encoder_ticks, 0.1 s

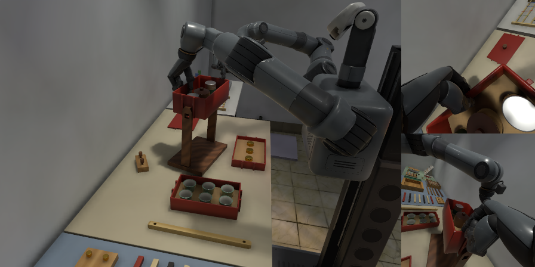R joints 127 121 -102 134 138 -48 -10, 445 -202 320, 6 41 -91, 68 65 34, 0, tips 24 44 81, 24 48 124, 6 44 75, -13 40 67. L joints 119 25 -90 73 110 -77 53, 569 -127 263, -34 12 -93, -89 27 36, 2, tips 17 -36 123, 24 -54 124, 6 -54 123, -14 -43 56. Torso joints 523. Base. Camera 318 895 636, 16 -87 -46, -98 -20 4
3488,3430,888,3573,3622,1501,1935,0,24,44,81,24,48,124,6,44,75,-13,40,67,3406,2335,1029,2878,3303,1172,2651,2,17,-36,123,24,-54,124,6,-54,123,-14,-43,56,523,0,0,2048

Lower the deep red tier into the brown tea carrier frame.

3487,3438,889,3577,3622,1496,1933,0,24,44,81,24,46,123,6,44,76,-13,40,67,3408,2327,1040,2851,3317,1147,2636,0,18,-58,115,23,-36,115,6,-41,115,-14,-43,56,523,0,0,2048
